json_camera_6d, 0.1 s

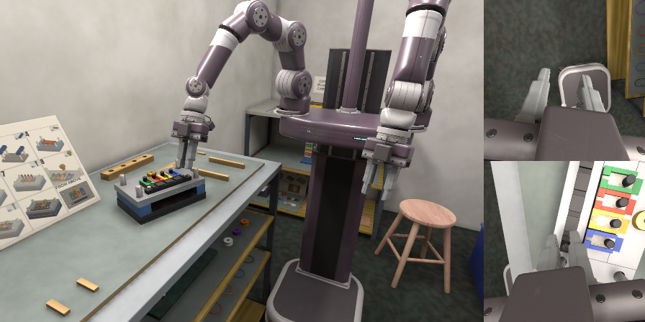R -166 10 859, -16 99 -1, -93 -15 33, 15. L 319 73 700, -18 96 20, -72 -27 64, 36. Base. Camera 462, 3 -93 -36
{"right": {"position": [-0.166, 0.010, 0.859], "rotation": [-0.324, -0.062, -0.944, -0.932, -0.152, 0.330], "gripper": 0.015}, "left": {"position": [0.319, 0.073, 0.700], "rotation": [-0.668, 0.033, -0.743, -0.723, -0.267, 0.637], "gripper": 0.036}, "base": [0.000, 0.000, 0.000]}

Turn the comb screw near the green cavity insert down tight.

{"right": {"position": [-0.165, 0.022, 0.865], "rotation": [-0.332, -0.063, -0.941, -0.928, -0.154, 0.338], "gripper": 0.015}, "left": {"position": [0.319, 0.073, 0.700], "rotation": [-0.668, 0.034, -0.743, -0.723, -0.267, 0.637], "gripper": 0.036}, "base": [0.000, 0.000, 0.000]}
